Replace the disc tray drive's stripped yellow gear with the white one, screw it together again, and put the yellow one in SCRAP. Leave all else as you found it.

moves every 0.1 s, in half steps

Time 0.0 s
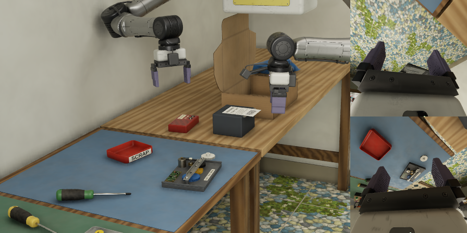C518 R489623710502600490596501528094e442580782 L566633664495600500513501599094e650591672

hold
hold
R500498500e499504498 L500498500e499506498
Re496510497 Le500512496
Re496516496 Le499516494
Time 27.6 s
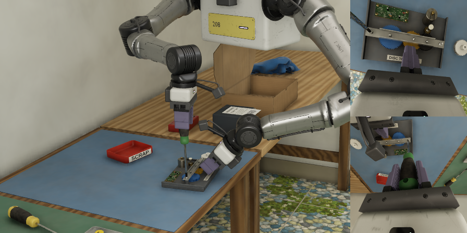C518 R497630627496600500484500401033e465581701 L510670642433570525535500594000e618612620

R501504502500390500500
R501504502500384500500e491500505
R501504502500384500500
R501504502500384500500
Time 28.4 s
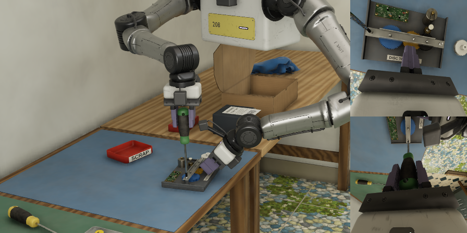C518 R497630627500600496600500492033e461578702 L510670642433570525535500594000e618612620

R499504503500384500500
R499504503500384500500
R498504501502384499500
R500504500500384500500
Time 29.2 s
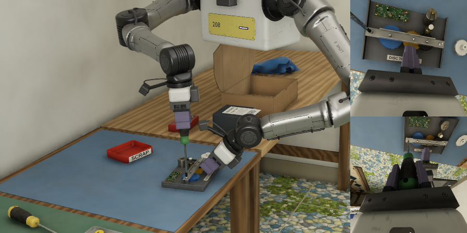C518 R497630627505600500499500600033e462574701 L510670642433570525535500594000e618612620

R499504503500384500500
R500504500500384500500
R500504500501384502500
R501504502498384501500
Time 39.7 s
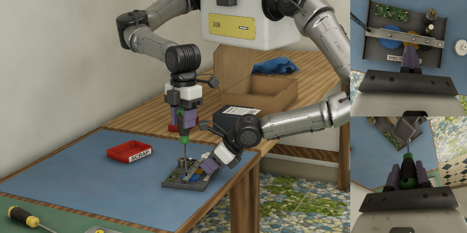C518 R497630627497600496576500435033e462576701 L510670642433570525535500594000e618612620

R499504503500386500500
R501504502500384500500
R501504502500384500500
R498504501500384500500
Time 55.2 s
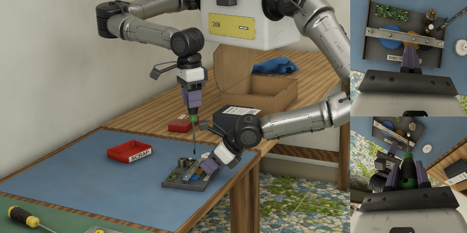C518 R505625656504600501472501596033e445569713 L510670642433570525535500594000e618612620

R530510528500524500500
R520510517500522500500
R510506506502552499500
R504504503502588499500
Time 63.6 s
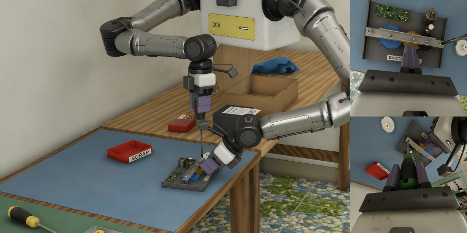C518 R509630660496600497552500415033e448583714 L510670642433570525535500594000e618612620

R501506502500384500500
R501506502500386500500
R501506502500386500500
R501506502500384500500
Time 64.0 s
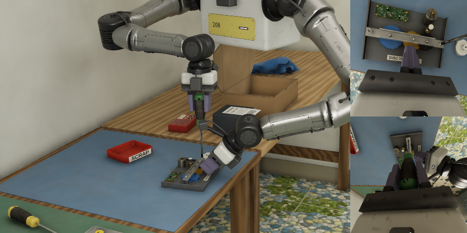C518 R509630660499600496598500481033e446578714 L510670642433570525535500594000e618612620

R501506502500384500500
R501506502500384500500
R500506504502384499500
R500506504500384500500
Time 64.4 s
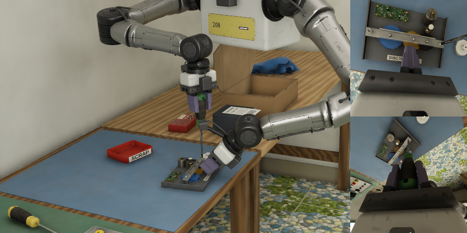C518 R509630660503600496580500560033e445574713 L510670642433570525535500594000e618612620

R500506504500384500500
R501506502503384501500
R501506502503384501500
R500506504500386500500
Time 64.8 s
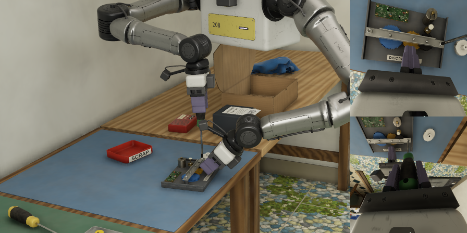C518 R509630660504600500509500600033e446571712 L510670642433570525535500594000e618612620

R500506504500386500500
R500506504501384502500
R499506503501384502500
R499506503500384500500
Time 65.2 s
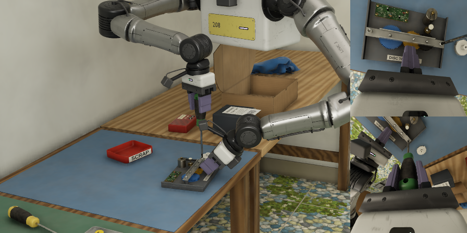C518 R509630660503600502433500574033e447568711 L510670642433570525535500594000e618612620

R499506503501384502500
R501506502501384502500
R499506503500384500500
R499506503500392500500
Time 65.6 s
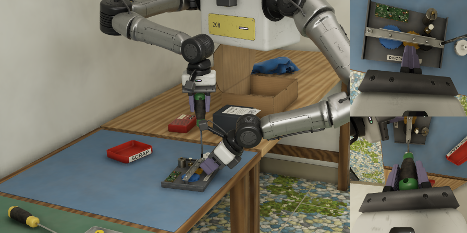C518 R509630660500600504400500500033e448566710 L510670642433570525535500594000e618612620

R499498503500432500500
R501492502501480502500
R501492502500540500500
R501496502500586500500
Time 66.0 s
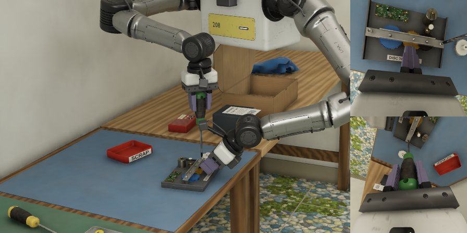C518 R509629660499600504402500483033e448565710 L510670642433570525535500594000e618612620

R501500502500610500500
R501500502500614500500
R500500500500614500500e496502504
R500500500500614500500
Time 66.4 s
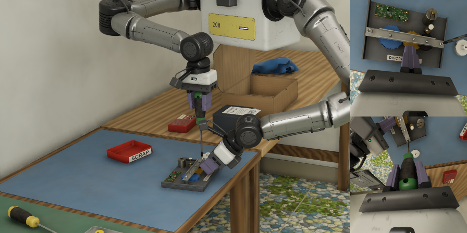C518 R509629661502600503420500559033e447566711 L510670642433570525535500594000e618612620

R500500500500614500500
R501500502499612498500
R501500502499614498500
R501500502500616500500
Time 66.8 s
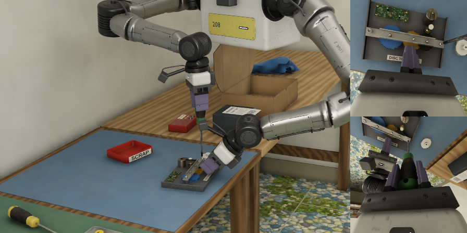C518 R509629660504600500489500599033e446568712 L510670642433570525535500594000e618612620

R501500502502614499500
R500500500500614500500
R498500501500614500500
R498500501500614500500
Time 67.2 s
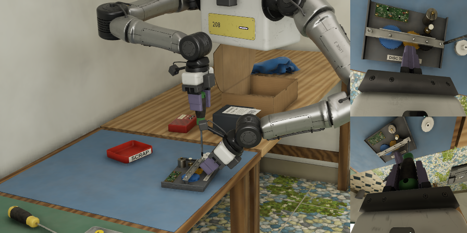C518 R509629660503600497566500575033e445571713 L510670642433570525535500594000e618612620

R500500500500614500500
R501500502500614500500
R501500502500616500500
R500500500500616500500
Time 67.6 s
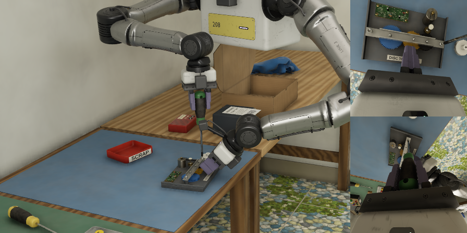C518 R509629660500600495600500501033e446574713 L510670642433570525535500594000e618612620

R500500500500614500500e505512497
R499502503500614500500
R499500503500614500500
R501500502502614499500
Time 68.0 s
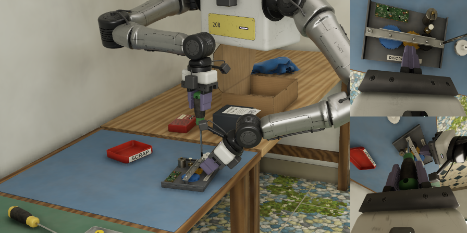C518 R509629660497600497568500427033e447577713 L510670642433570525535500594000e618612620

R501500502502614499500
R500500500500606500500
R501500502500568500500
hold
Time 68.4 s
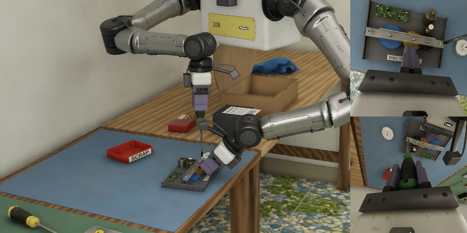C518 R509629660496600500505500400033e448582713 L510670642433570525535500594000e618612620

R501500502500504500500
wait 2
R500500500
R499500498
R499508498
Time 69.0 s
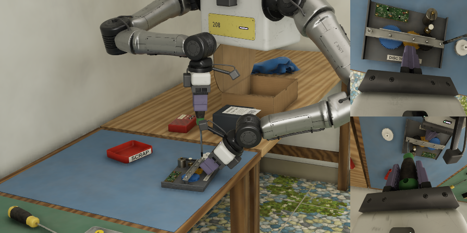C518 R509629660496600500503500400033e448582713 L510670642433570525535500594000e618612620

R500514500500494500500
R501512502500454500500
R501508502500412500500
R499508503500390500500
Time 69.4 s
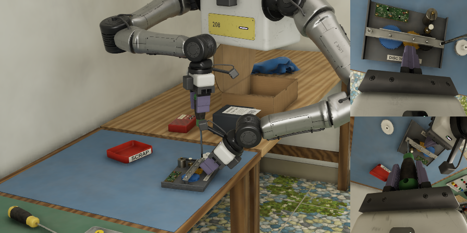C518 R509630660496600498543500410033e448581713 L510670642433570525535500594000e618612620

R499506503500386500500
R499506503500384500500
R501506502498384501500
R501506502500384500500
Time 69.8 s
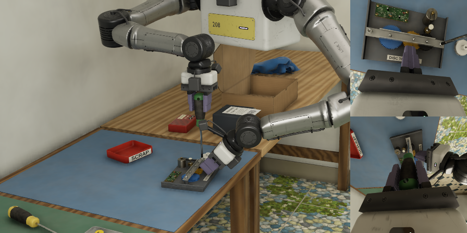C518 R509630660499600496596500471033e447576713 L510670642433570525535500594000e618612620

R499506503500384500500
R499506503500386500500
R500506504500384500500
R499506503500384500500
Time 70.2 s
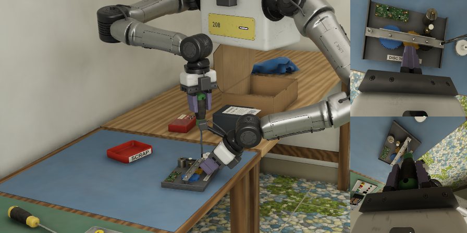C518 R509630660502600496586500551033e446572713 L510670642433570525535500594000e618612620

R499506503500386500500
R499506503500384500500
R502506504500384500500
R500506504500384500500
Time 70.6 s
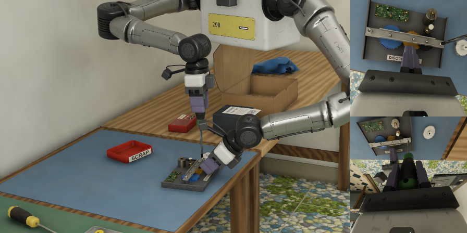C518 R509630660504600499520500598033e446570713 L510670642433570525535500594000e618612620

R500506504500384500500
R499506503500386500500e505484493
R499506503501386502500
R499506503500384500500
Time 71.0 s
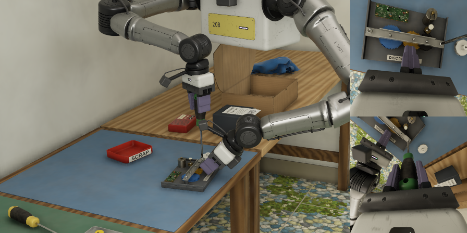C518 R509630660504600503441500581033e447566711 L510670642433570525535500594000e618612620

R499506503500384500500
R499506503498384501500
R501506502498384501500
R501506502500384500500
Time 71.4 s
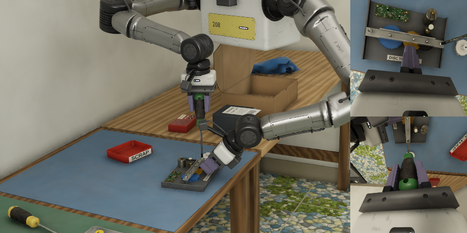C518 R509630660501600504401500510033e448565710 L510670642433570525535500594000e618612620

R501504502500392500500
R499498503500432500500
R499492503500480500500
R501490502500540500500
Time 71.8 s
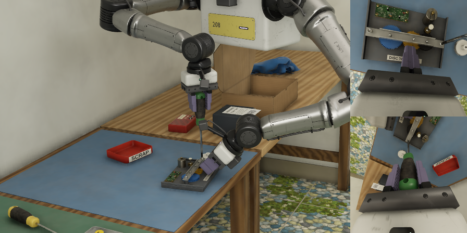C518 R509629660499600504403500475033e449563709 L510670642433570525535500594000e618612620

R501496502500588500500
R501500502500610500500
R501500502500614500500
R501500502500614500500
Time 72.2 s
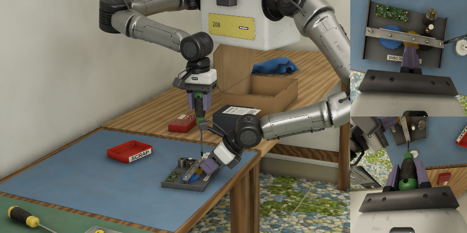C518 R509629660502600504414500551033e448565710 L510670642433570525535500594000e618612620

R500500500500614500500
R500500500500614500500
R500500500500614500500e496502504
R501500502500614500500
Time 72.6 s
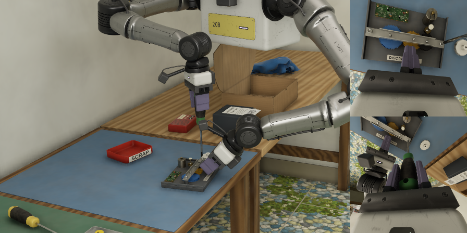C518 R509629660504600501479500598033e446566711 L510670642433570525535500594000e618612620

R500500500500614500500
R501500502500614500500
R499500503500614500500
R498500501500614500500
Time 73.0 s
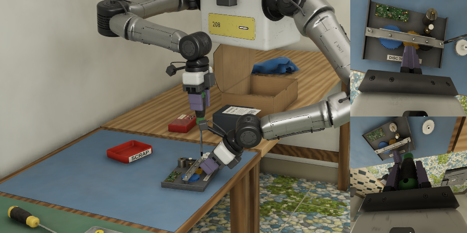C518 R509629660503600498558500581033e446568712 L510670642433570525535500594000e618612620

R500500500500614500500
R500500500500616500500
R500500500500614500500
R501500502500614500500e502508499
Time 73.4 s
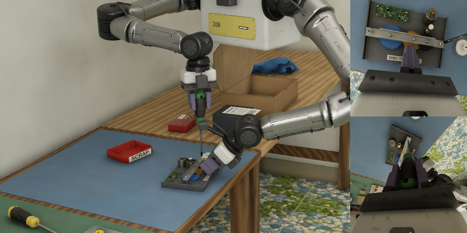C518 R509629660501600496599500511033e446570713 L510670642433570525535500594000e618612620

R501500502500614500500
R499500503500614500500
R500500500500614500500
R500502500500614500500
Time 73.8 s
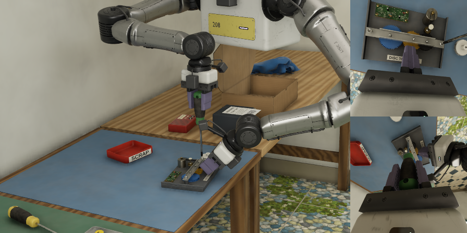C518 R509629660497600497576500435033e446573712 L510670642433570525535500594000e618612620

R500500500500614500500
R501500502500616500500
R501500502500608500500
R501500502500568500500
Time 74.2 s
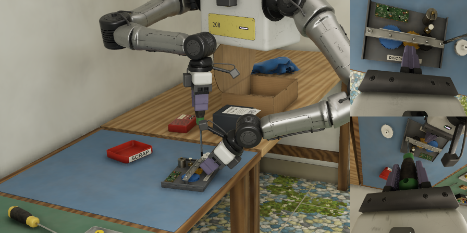C518 R509629660496600499508500400033e448578712 L510670642433570525535500594000e618612620

hold
R500500500500504500500
hold
R499502503
R499508503
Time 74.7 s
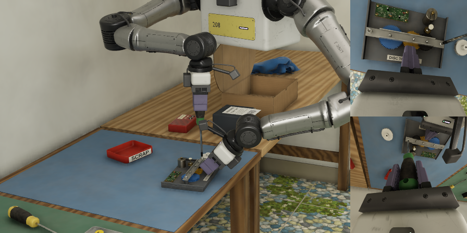C518 R509629660496600500503500400033e448578712 L510670642433570525535500594000e618612620

R501514502500492500500
R501510502500454500500
R501508502500412500500
R501508502500390500500e492478502
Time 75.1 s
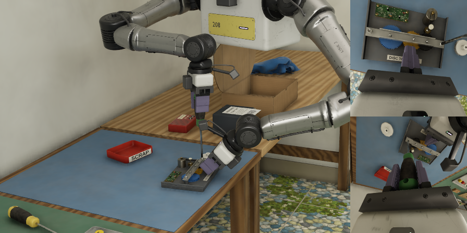C518 R509630660496600499534500406033e448577712 L510670642433570525535500594000e618612620

R501506502500386500500e495472498
R502506504500384500500
R502506504500384500500
R502506504500384500500
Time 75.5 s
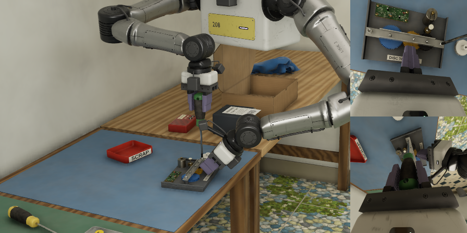C518 R509630660498600496592500461033e446572712 L510670642433570525535500594000e618612620

R501506502500384500500
R499506503500384500500
R499506503500384500500
R500506504500386500500
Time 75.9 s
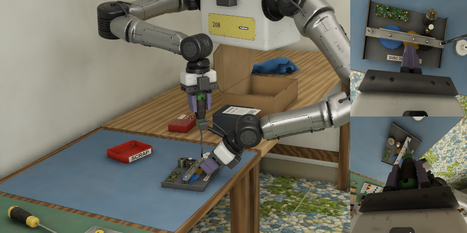C518 R509630660502600496590500543033e446569712 L510670642433570525535500594000e618612620

R502506504500386500500
R499506503500384500500
R499506503503384501500
R499506503501384502500
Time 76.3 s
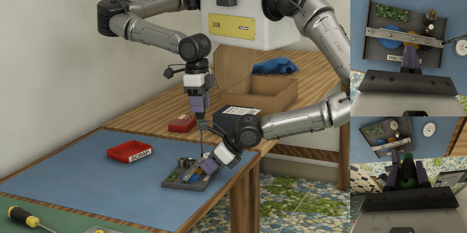C518 R509630660505600499530500595033e446567712 L510670642433570525535500594000e618612620

R500506504501384502500
R499506503500386500500
R499506503500386500500
R499506503501384502500
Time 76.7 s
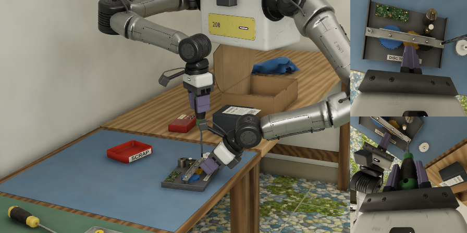C518 R509630660504600502450500586033e447566711 L510670642433570525535500594000e618612620

R499506503499384503500
R499506503500384500500
R499506503500386500500
R499506503498384501500
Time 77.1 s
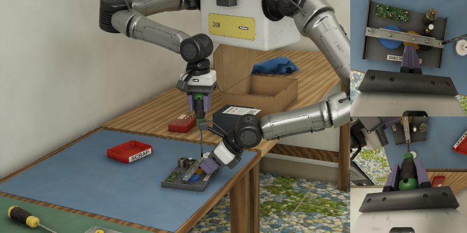C518 R509630660501600504402500521033e448564710 L510670642433570525535500594000e618612620

R499504503498392501500
R501498502500430500500
R501492502501480502500
R501490502501540502500
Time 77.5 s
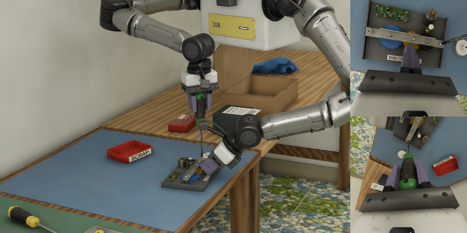C518 R509629660499600504404500472033e449562709 L510670642433570525535500594000e618612620

R500494500500588500500e498494501
R500500500500610500500
R501500502500612500500
R502500504500614500500
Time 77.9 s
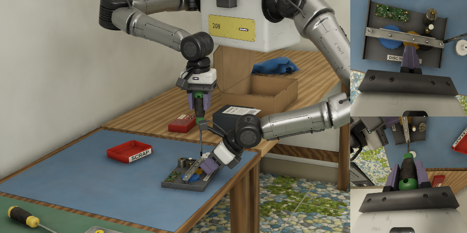C518 R509629660501600504409499542033e448562710 L510670642433570525535500594000e618613620

R501500502500614500500
R500500500500614500500
R500500500499614498500
R501500502500614500500
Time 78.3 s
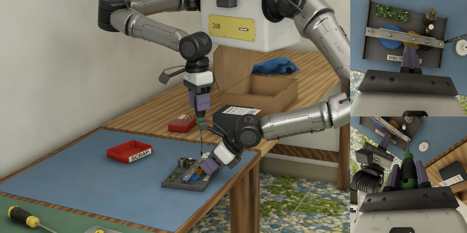C518 R509629660504600502470500595033e447564711 L510670642433570525535500594000e618613620

R501500502500614500500
R501500502500614500500
R498502501500614500500
R500502500500614500500
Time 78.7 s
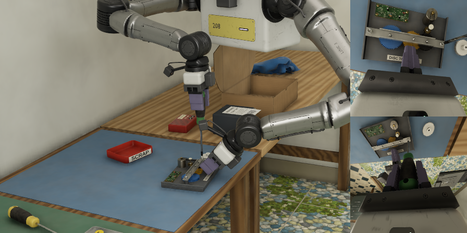C518 R509629660504600498550500587033e446565712 L510670642433570525535500594000e618613620

R501500502500614500500
R501500502500614500500
R498500501500616500500
R500500500500614500500
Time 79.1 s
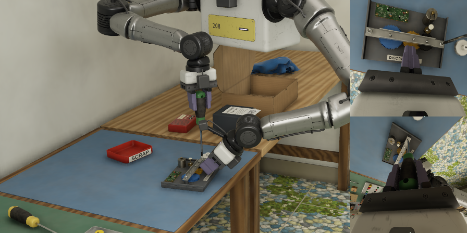C518 R509629660501600496598500522033e446567712 L510670642433570525535500594000e618613620

R501500502500614500500
R501500502500614500500
R499500503500616500500
R501500502500616500500
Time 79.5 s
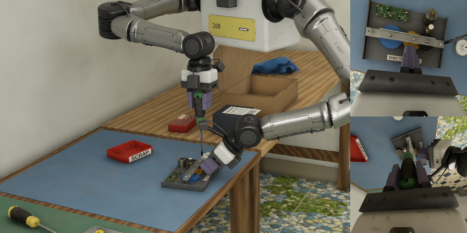C518 R509629660498600496582500442033e446570712 L510670642433570525535500594000e618613620

R501500502500614500500
R501500502500614500500
R498500501500606500500
R500500500500568500500
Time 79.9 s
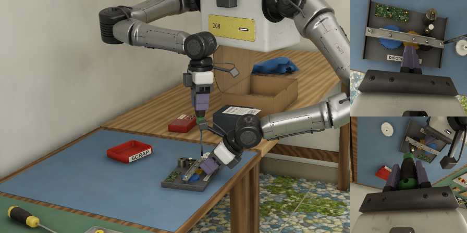C518 R509629660496600499514499401033e447574711 L510670642433570525535500594000e618613620

hold
R501500502
hold
R499502503
R501508502
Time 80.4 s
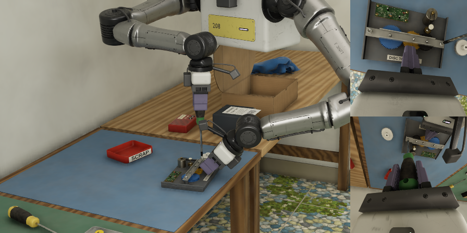C518 R509629660495600499503499400033e448574711 L510670642433570525535500594000e618613620

R502514504502494499500
R501512502502454499500
R501508502500412500500
R501508502500390500500
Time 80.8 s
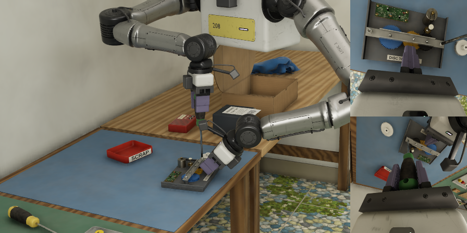C518 R509630660496600498534500406033e447574711 L510670642433570525535500594000e618613620

R501506502500386500500
R501506502500384500500
R502506504500384500500
R502506504500384500500
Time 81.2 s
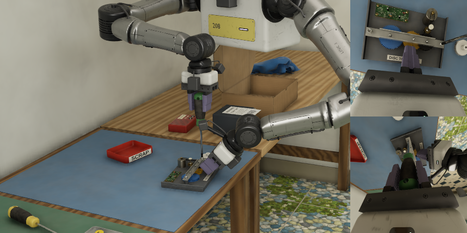C518 R509630660498600496592500461033e446571712 L510670642433570525535500594000e618613620

R502506504500384500500
R501506502502384499500
R501506502502386499500
R500506504500386500500
